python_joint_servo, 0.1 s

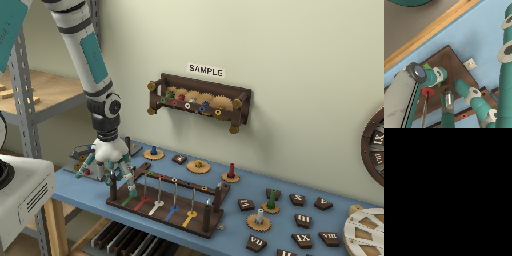R joints 22 25 135 2 16 -9, 417 -138 90, 8 -2 -100, 97 -24 8, 16, tips 0 -15 146, 100 -32 140, 10 12 146, -10 14 146, -89 -29 145. Torso joints 778. Base. Camera -422 -462 688, 90 10 -43, 14 -99 6
arm.servo_j([0.375, 0.442, 2.348, 0.032, 0.272, -0.159])
arm.gripper.move(0.016)
arm.move_thumb(0.000, -0.015, 0.146)
arm.move_index(0.100, -0.032, 0.140)
arm.move_middle(0.010, 0.012, 0.146)
arm.move_ring(-0.010, 0.014, 0.146)
arm.move_little(-0.089, -0.029, 0.145)
torso.move(0.778)
base.move(0.000, 0.000, 0.000)

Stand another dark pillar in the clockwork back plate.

arm.servo_j([0.373, 0.440, 2.349, 0.031, 0.273, -0.155])
arm.gripper.move(0.017)
arm.move_index(0.100, -0.033, 0.140)
arm.move_middle(0.009, 0.013, 0.146)
arm.move_ring(-0.012, 0.015, 0.146)
arm.move_little(-0.090, -0.029, 0.145)
